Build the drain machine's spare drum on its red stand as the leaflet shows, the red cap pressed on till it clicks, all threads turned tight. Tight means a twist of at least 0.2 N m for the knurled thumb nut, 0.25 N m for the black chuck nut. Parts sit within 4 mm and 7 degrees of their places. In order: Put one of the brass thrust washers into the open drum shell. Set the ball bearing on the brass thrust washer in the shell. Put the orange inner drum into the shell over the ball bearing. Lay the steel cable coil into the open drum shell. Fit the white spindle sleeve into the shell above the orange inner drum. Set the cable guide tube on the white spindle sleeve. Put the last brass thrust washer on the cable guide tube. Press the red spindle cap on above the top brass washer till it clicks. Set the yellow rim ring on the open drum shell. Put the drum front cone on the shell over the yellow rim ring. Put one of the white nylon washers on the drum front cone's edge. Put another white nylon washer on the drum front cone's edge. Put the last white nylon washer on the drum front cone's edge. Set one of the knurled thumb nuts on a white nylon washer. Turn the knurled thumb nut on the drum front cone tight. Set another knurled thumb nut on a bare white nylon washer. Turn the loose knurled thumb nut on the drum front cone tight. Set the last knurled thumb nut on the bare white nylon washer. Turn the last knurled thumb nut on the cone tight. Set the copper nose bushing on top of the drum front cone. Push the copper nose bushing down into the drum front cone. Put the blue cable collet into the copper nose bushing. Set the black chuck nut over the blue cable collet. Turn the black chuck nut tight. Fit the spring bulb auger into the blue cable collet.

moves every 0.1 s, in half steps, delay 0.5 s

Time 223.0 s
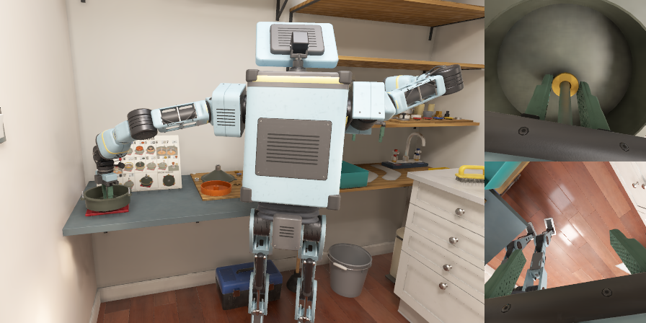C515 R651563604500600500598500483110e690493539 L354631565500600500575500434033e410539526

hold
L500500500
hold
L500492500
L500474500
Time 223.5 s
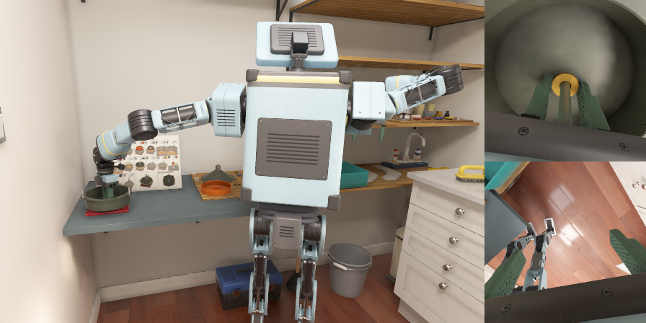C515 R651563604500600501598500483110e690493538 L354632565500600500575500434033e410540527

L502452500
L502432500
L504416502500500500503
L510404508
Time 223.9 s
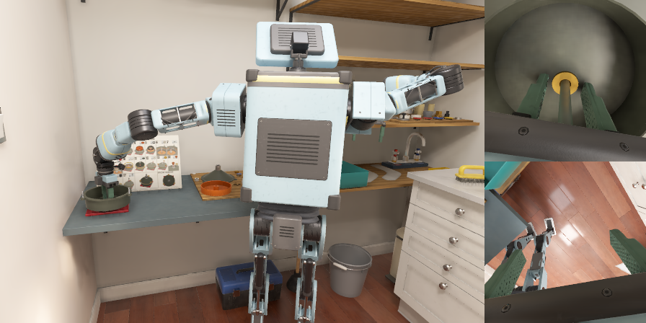C515 R651563604500600501598500483110e690493538 L353632565500600500575500434044e410540527

L529412525
L553434545
L571460561e504480490
L579478568e500490500
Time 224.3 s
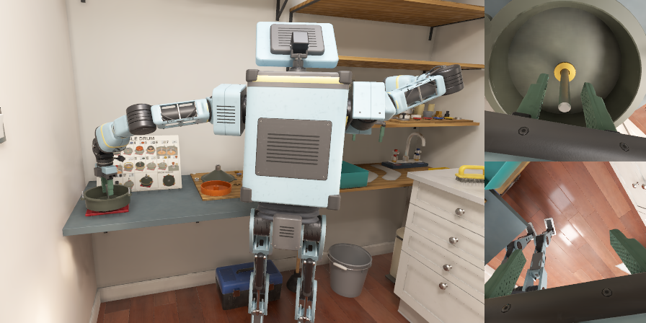C515 R651563604500600501598500483110e690493538 L354620565500600500575500434044e410535523

L583490570e496494510
L583498570
L583502570
L581504570
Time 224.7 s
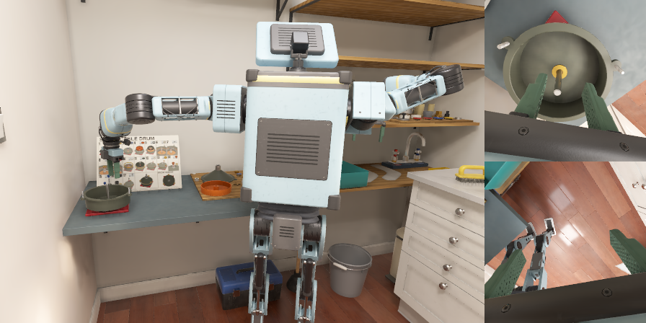C515 R651563603500600501598500483110e690493538 L362603572499600500575501434047e411525518

L583506570
L581508570e487508546
L581506568e487512552
L581506568e487510560
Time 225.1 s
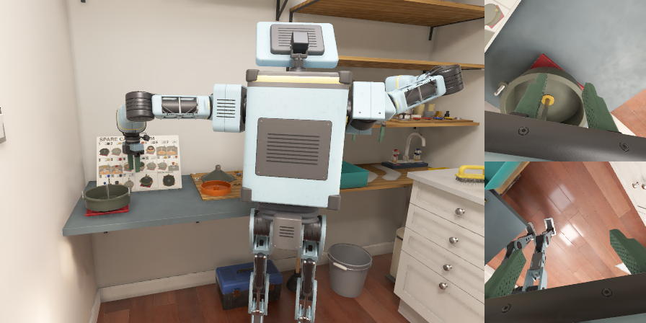C515 R651563604500600501598500483110e690493538 L380601587499600500575501434047e411523519

L583506570
L583506570
L581506570
L581506570
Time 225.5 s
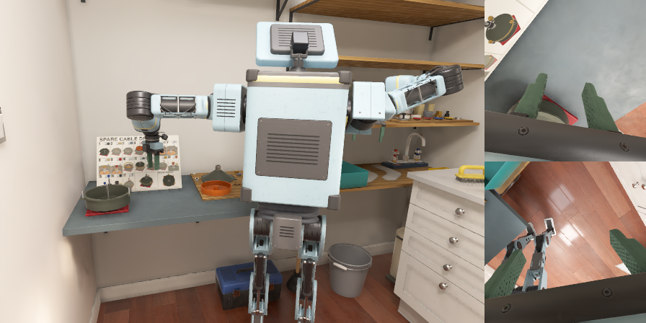C515 R651563604500600501598500483110e690493538 L397603602499600500575501434047e408523528

L581506570
L581506568
L581506568
L581506570
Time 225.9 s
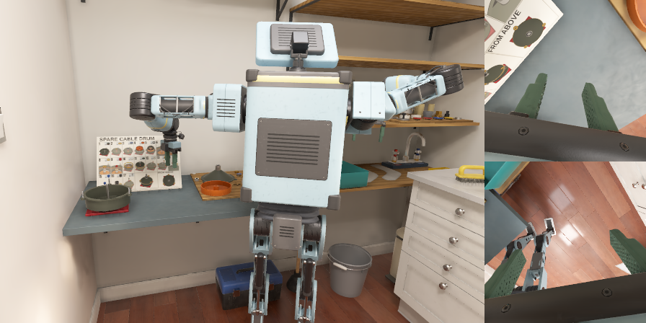C515 R651563604500600500598500483110e689493538 L415604617499600500575500434047e406525543

L581504570
L581504570
L581506568e542504593
L581506568
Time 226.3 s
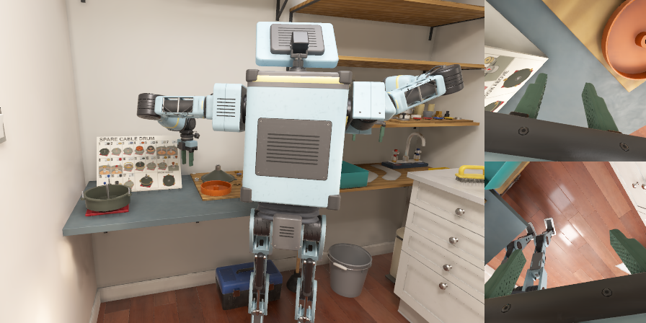C515 R651563604500600501598500483110e689493538 L433605632500600500575500434047e406526562

L581504570
L581508568
L581508570
L582508572
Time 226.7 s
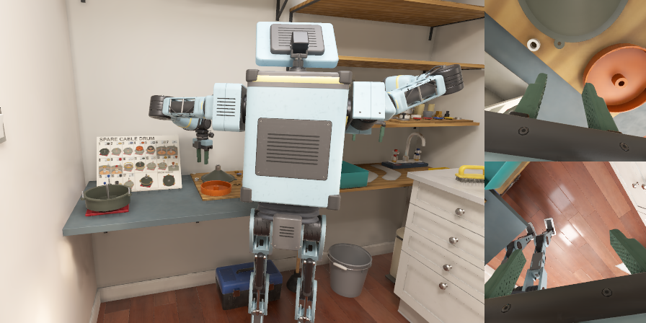C515 R651563604500600501598500483110e689493538 L451606648500600500575500434047e412529582

L581512570e580510572
L579518568e585512566
L577528568502500502500e591520560
L573542563e595530552
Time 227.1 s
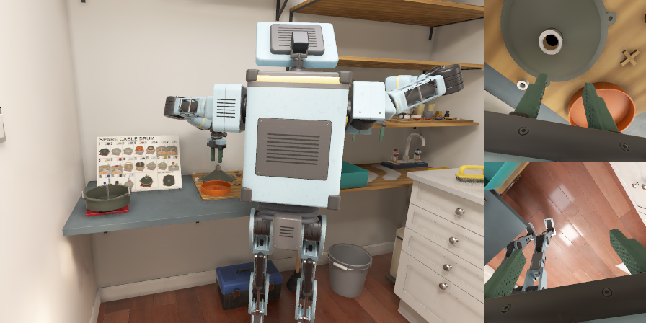C515 R651563604500600501598500483110e689493538 L469608663500600500575500434047e424530601

L561554553
L543558539
L524556521
L508544510
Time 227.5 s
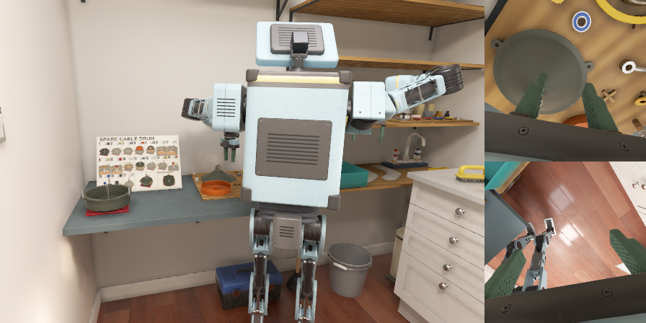C515 R651563604500600501598500483110e689493538 L487611678500600500575500434047e441533616

L500526504
L498512500
hold
hold
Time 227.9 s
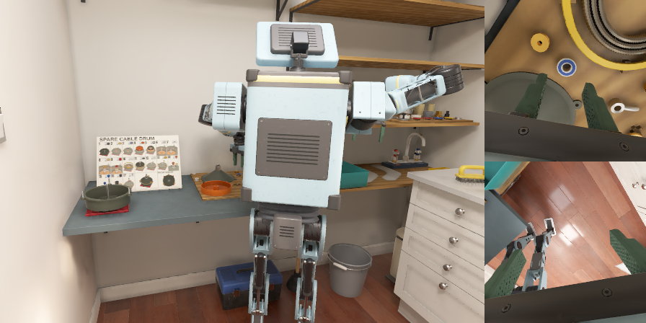C515 R651563604500600501598500483110e689493538 L499623688500600499575500434047e460540625

hold
hold
L498510498
L498522498
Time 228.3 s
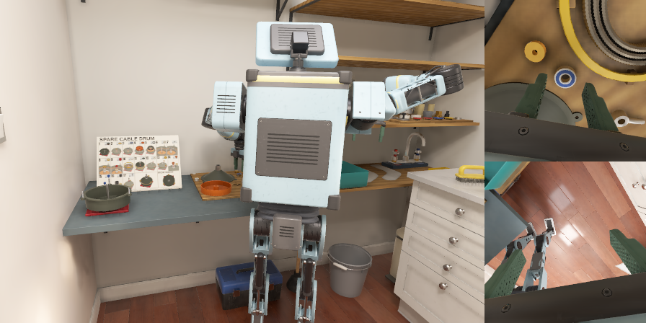C515 R651563604500600501598500483110e689493538 L499628688500600500575500434047e465545626

L500532498
L500532498
L500526498
L500518500
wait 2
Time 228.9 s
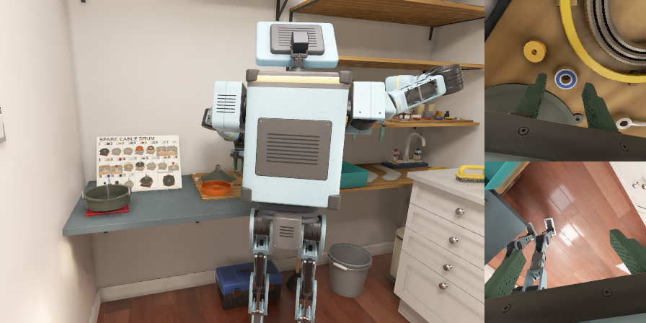C515 R651563604500600501598500483110e689493538 L499630688500600500575500434047e465546625

hold
L500500500500500500471
hold
hold
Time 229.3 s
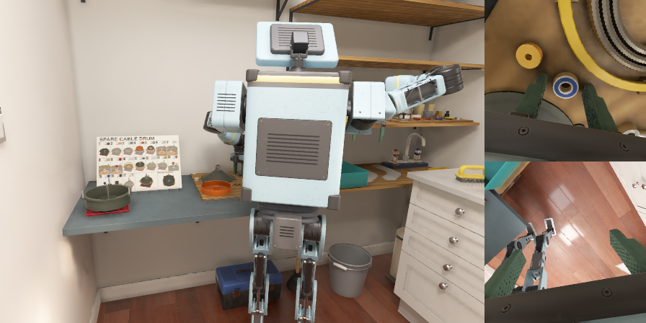C515 R651563604500600501598500483110e689493538 L499636688500600500575500434047e467549625

hold
hold
hold
hold
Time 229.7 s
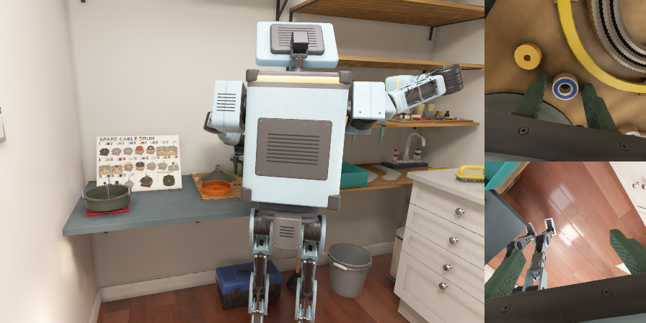C515 R651563604500600501598500483110e689493538 L499636688500600500575500434039e467549625

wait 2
L498482500
L496460498e478470502
L490436492
L480424480
L459420465
L441426449
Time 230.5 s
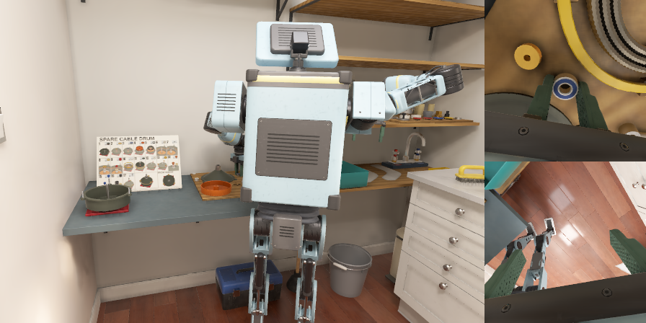C515 R651563604500600501598500483110e689493538 L499636688500600500575500434030e467549625

L429442439
L421456434e409466442
L416472428e413472434
L416480426498500498500e416480428
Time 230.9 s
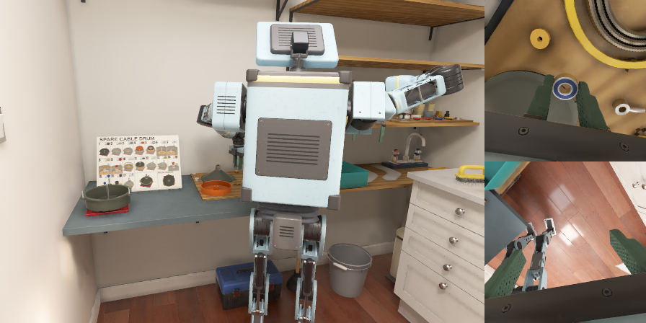C515 R651563604500600501598500483110e690493538 L496621685500600501575501434030e459541624

L414490424e424488424
L414490428
L415490430
L414494428
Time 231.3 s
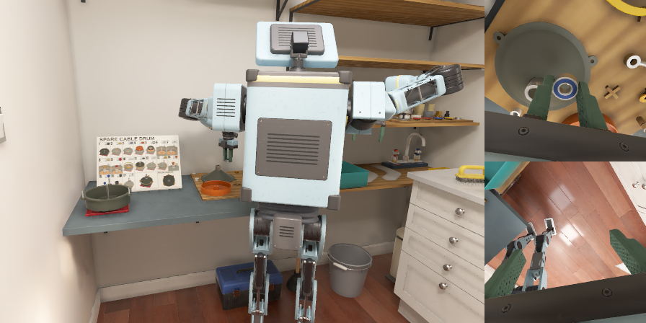C515 R651563604500600501598500483110e689493538 L480609672500600501575501434030e438533614

L414494426
L414492426
L414492428
L414492428
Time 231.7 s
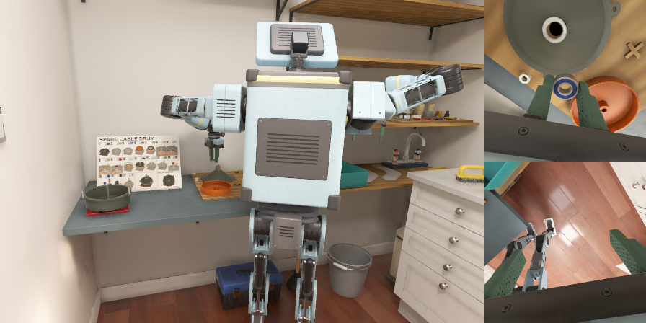C515 R651563604500600501598500483110e690493538 L461607656500600501575500434030e421529597

L414492428
L416492428
L414492428e492494404
L415492430e498500410
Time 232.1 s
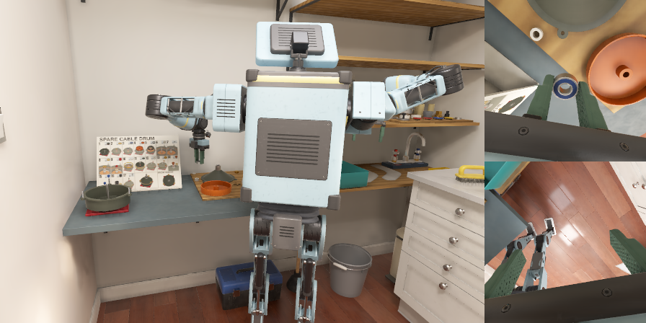C515 R651563604500600501598500483110e690493538 L443605640500600501575500434030e410528577

L414492428
L414494428
L417492430
L414492428e513496434
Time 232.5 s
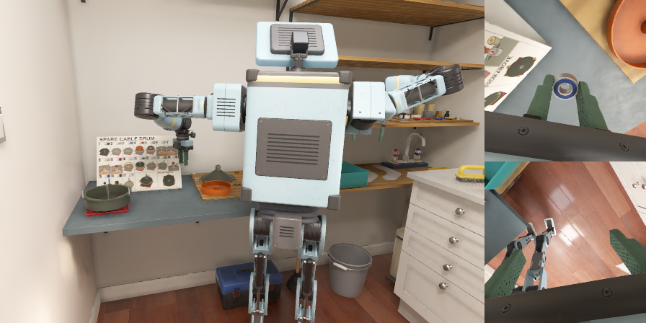C515 R651563604500600501598500483110e690493538 L424603624500600500575501434030e406525556

L414492428e515500440
L414492428e515498448
L414492428500500500500e515498454
L414492428
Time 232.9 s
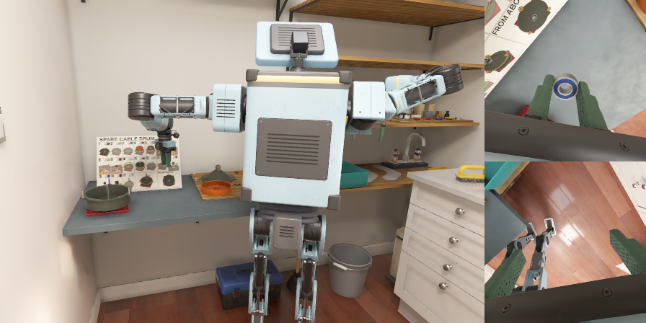C515 R651563604500600501598500483110e689493538 L405602609500600500575500434030e406524537

L415496430
L413500430
L412506428
L417512430e502516496
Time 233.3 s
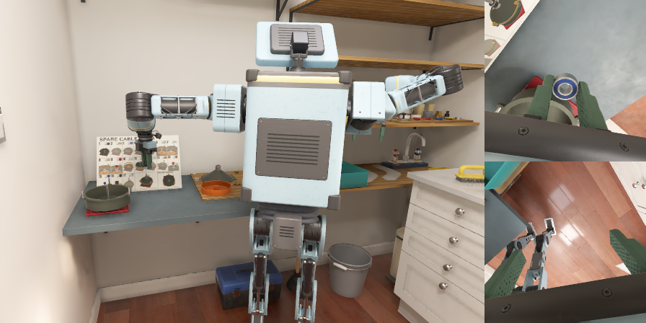C515 R651563604500600501598500483110e690493538 L387600593500600500575500434030e409524524

L429526439
L443536453
L467536475
L488530490
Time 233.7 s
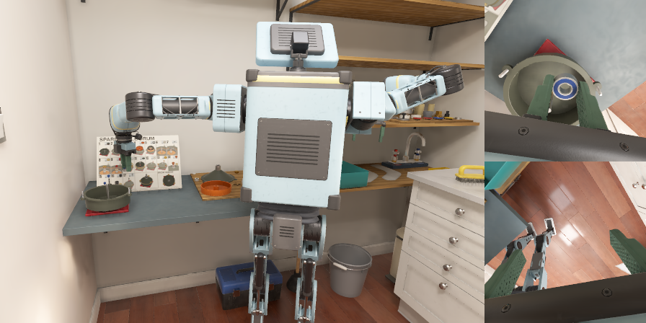C515 R651563604500600501598500483110e690493538 L368599577500600500575500434030e411523517

L496518498
L500506500
hold
hold
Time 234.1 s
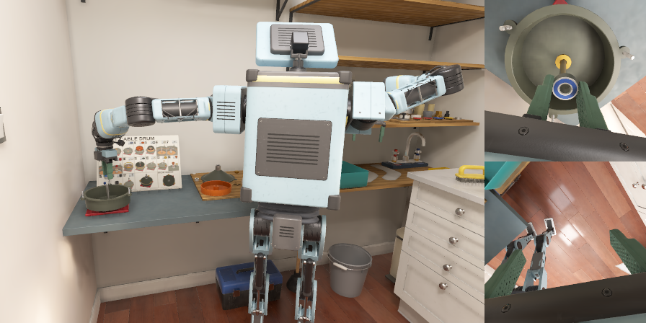C515 R651563603500600501598500483110e690493538 L354605565501600501575500434030e411527518

hold
L500502500
L500506500
L500510502
L500510500
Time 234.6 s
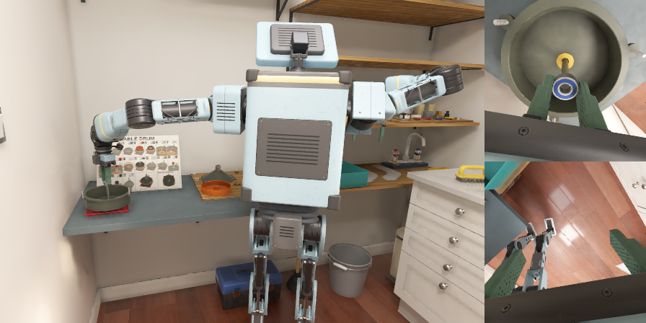C515 R651563604500600501598500483110e690493538 L353609565500600500575500434030e411529519

L500510500
L500510500
hold
L500502500
hold
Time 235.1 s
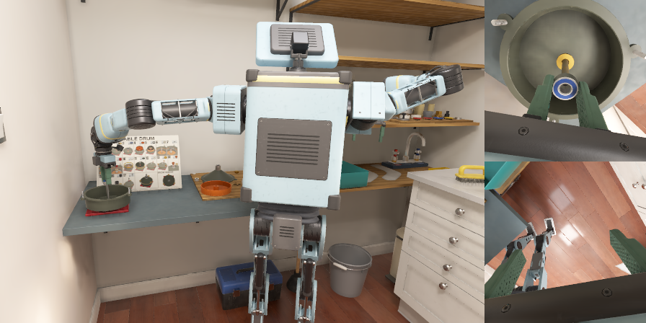C515 R651563604500600501598500483110e690493538 L353610565500600500575500434030e411530520

hold
L500518500
L500534500
L500552500
L500570500
L498572500
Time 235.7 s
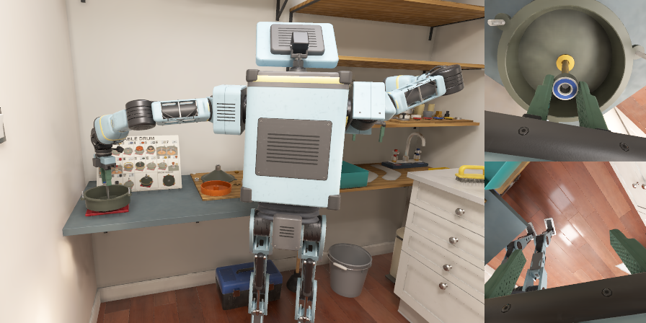C515 R651563604500600501598500483110e690493538 L353612565500600500575500434030e411531520

L500558500
L500544500
L500530500
L500522500
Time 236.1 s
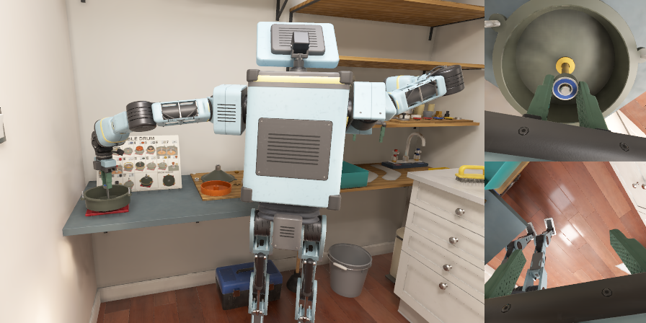C515 R651564603500600501598500483110e690493538 L354617565500600500575500434030e410533522

hold
hold
hold
L500500500
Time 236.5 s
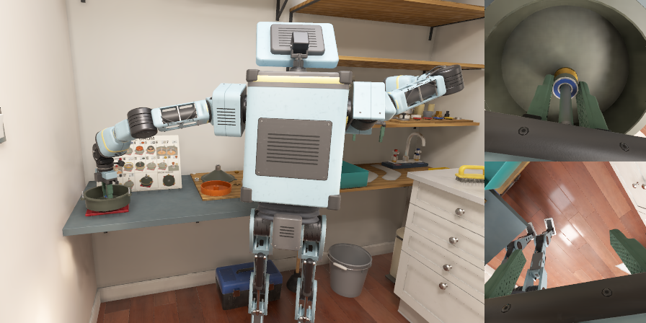C515 R651563603500600501598500483110e690493538 L353629565500600501575500434030e410539526

hold
hold
hold
L500500500500500500512
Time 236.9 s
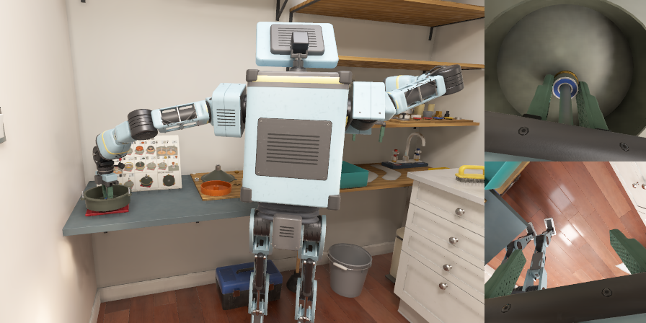C515 R651563604500600501598500483110e690493538 L354631565500600500575500434030e410540527

hold
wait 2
L500498500
L500486500
L500470498
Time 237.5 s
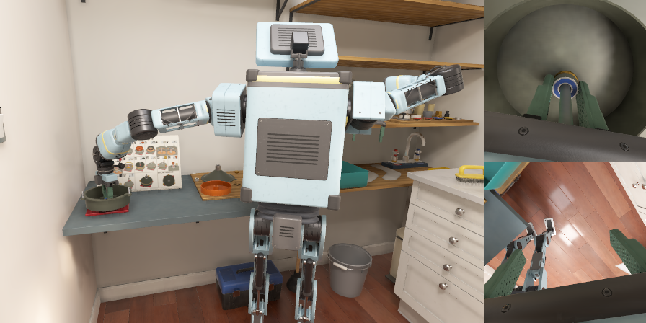C515 R651563604500600501598500483110e690493538 L354631565500600500575500434037e410540527

L500444498
L500422500
L510408504
L524406512
L551424525
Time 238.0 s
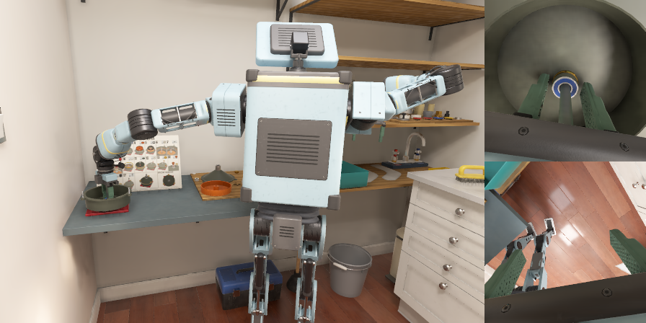C515 R651563604500600501598500483110e690493538 L354630565500600500575500434042e410539526

L579450536
L597474544e511480472
L601490548e508488482
L601500548e504492494
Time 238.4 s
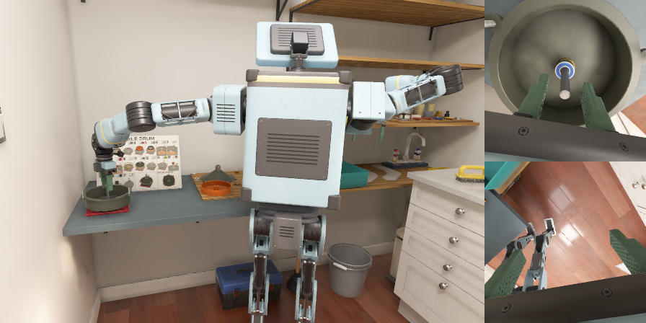C515 R651563604500600501598500483110e690493538 L354615565500600500575500434042e410531521

L601506548e500494504
L601508548e496498512
L603510548e490500518
L601512546e487502528
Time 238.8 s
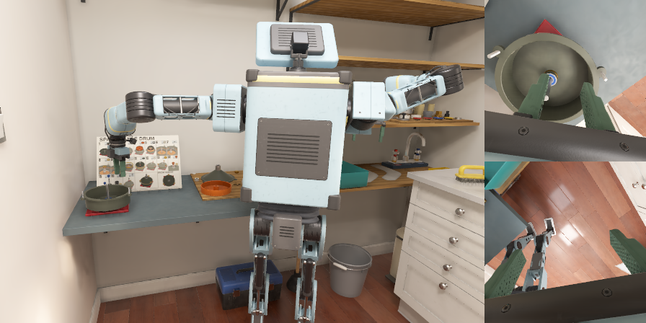C515 R651563603500600501598500483110e690493538 L369602572499600500575501434042e413523514

L599510546e485504536
L599512546e483508546
L601510548e483510554
L601510548e481512564
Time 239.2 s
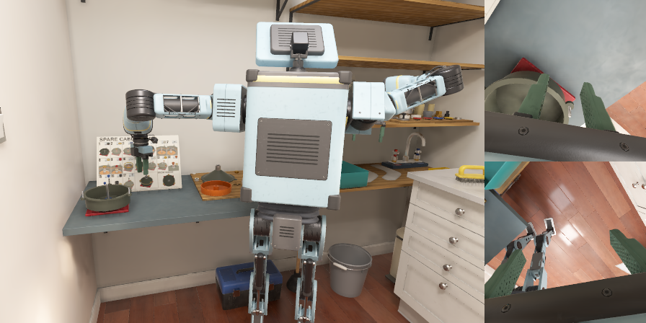C515 R651563604500600501598500483110e690493538 L391603583499600500575501434042e413522514

L599510546e481510572
L599508546e484510582
L599512546e488514596
L599514546e496516608
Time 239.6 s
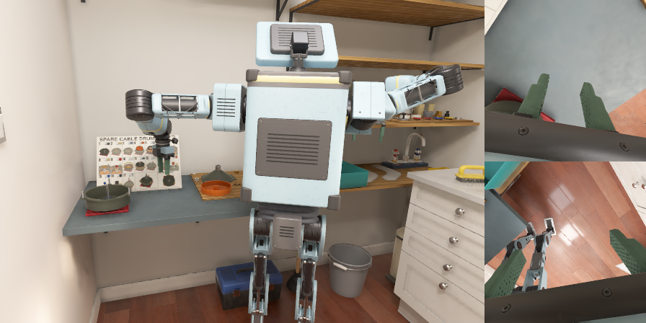C515 R651563604500600500598500483110e689493538 L412606593499600500575501434042e410522521

L599516546e502514614
L597522546
L593528544
L579540536
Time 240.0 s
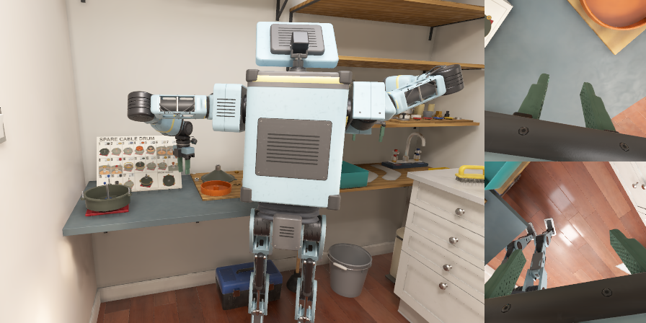C515 R651563603500600501598500483110e690493538 L434608603499600500575501434042e406525537

L563548529
L538544519
L514534508500500500500
L502520500
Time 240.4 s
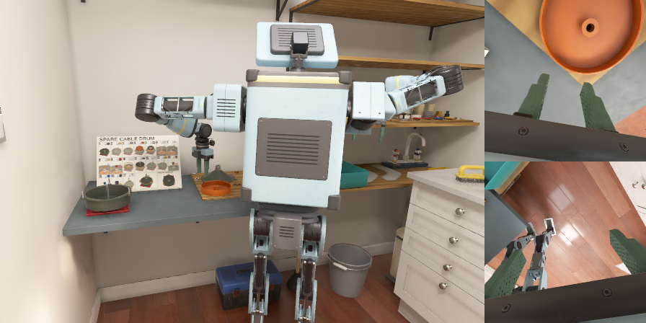C515 R651563604500600501598500483110e690493538 L456612613500600500575501434042e406528562

L500506500
hold
hold
L498514502
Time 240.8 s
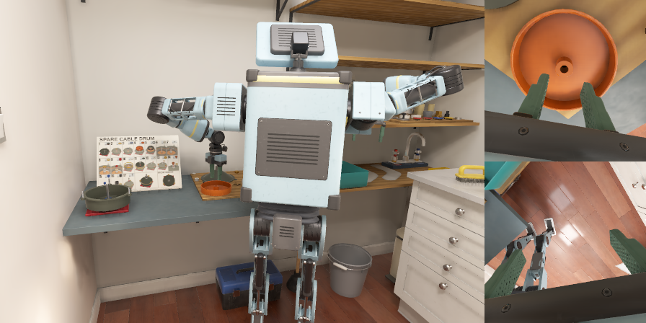C515 R651563604500600501598500483110e690493538 L470621620500600500575500434042e412532581

L496530504
L496542504e510506520
L498544504
L500534502
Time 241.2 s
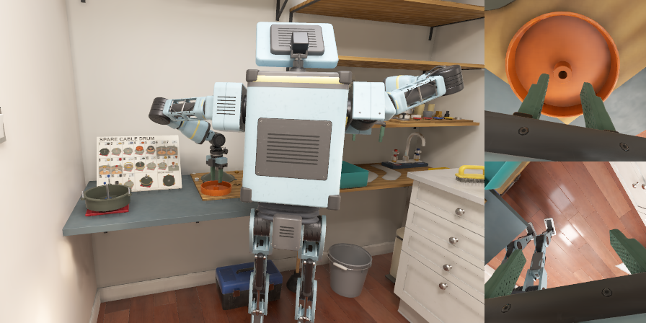C515 R651563604500600501598500483110e690493538 L470623620500600500575500434042e413532583

L500524498
L500510500
L500504500
hold
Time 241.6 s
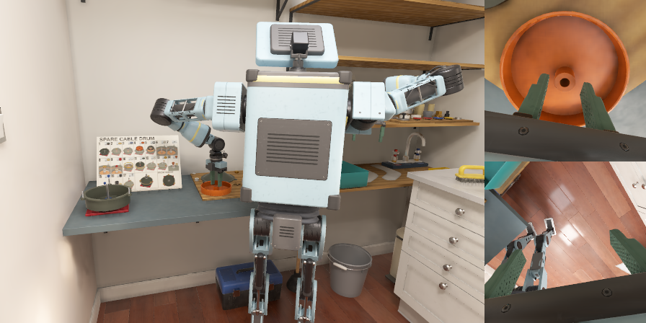C515 R651563604500600501598500483110e690493538 L470630621500600500575500434042e414534585

L500500500500500500472
hold
hold
hold
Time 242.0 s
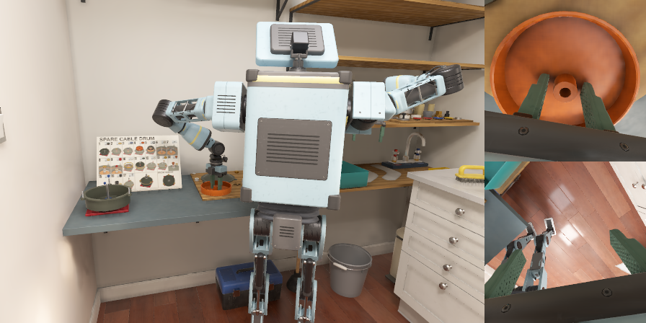C515 R651563604500600501598500483110e690493538 L470634621500600500575500434042e416535588

hold
hold
hold
hold
L498482500
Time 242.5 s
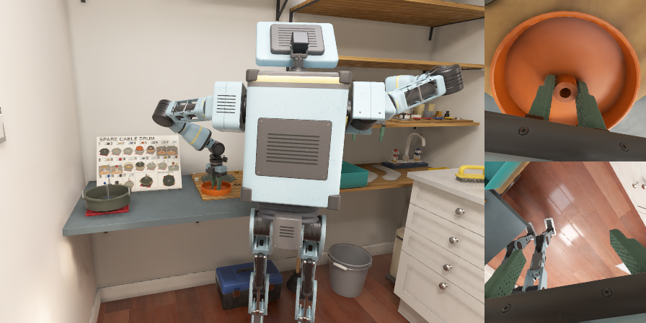C515 R651563604500600501598500483110e690493538 L470635621500600500575500434028e416535588

L492464498
L476446488
L458440477
L435442467
L419450462
L411458458
L409466456
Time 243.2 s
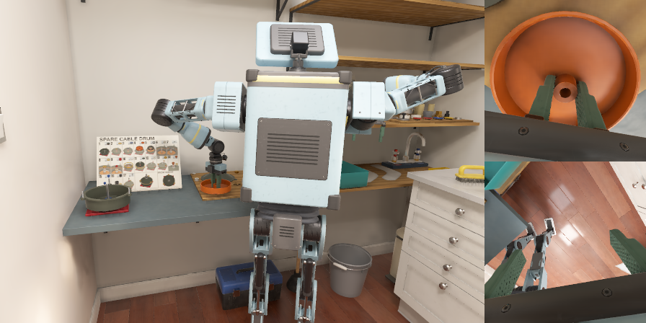C515 R651563604500600501598500483110e690493538 L469631621500600500575500434027e415534585

L407474456e496490388
L405478454
L405480454
L405480454500500500500
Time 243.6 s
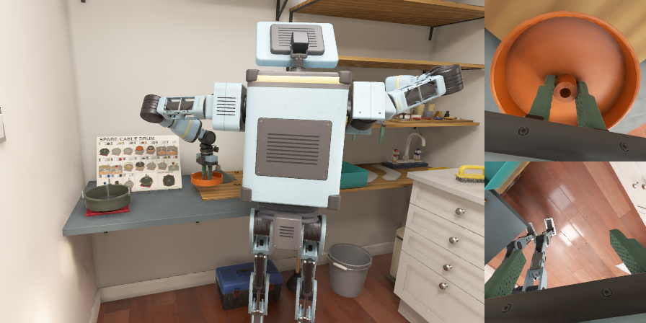C515 R651563604500600501598500483110e690493538 L456619614500600500575500434027e407528566

L403480456e516486424
L403480454e519490432
L403480456e519490444
L405480456e517490454
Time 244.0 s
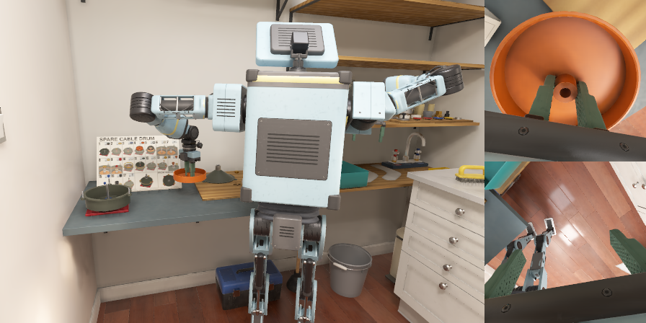C515 R651563604500600501598500483110e690493538 L435612604500600500575500434027e406525541

L405480456e515492462
L403480454e513496468
L401480452e510498476
L403480454e506500484
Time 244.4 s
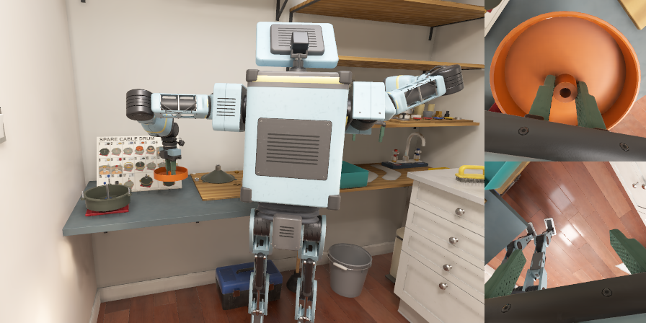C515 R651563604500600501598500483110e690493538 L415608594500600500575500434027e409522524

L403482454e504502492
L405488454
L403492456
L405500456
